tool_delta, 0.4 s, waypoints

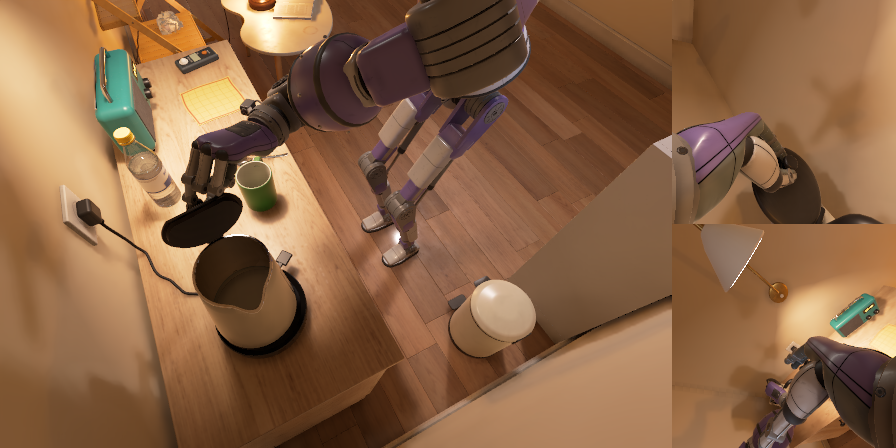R -80 97 658, 17 24 -96, -90 43 -5, 96, tips 15 -12 123, 21 106 124, 4 106 125, -13 107 122. L -194 407 275, -39 57 -72, 35 82 45, 4, tips 17 -33 124, 16 -59 125, 6 -45 63, -10 -43 56. Camera 702, -1 86 51, 100 1 0

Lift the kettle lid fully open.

R501499500500500500500 L502499500502498502496t499488496i501511496m500500500r500500501
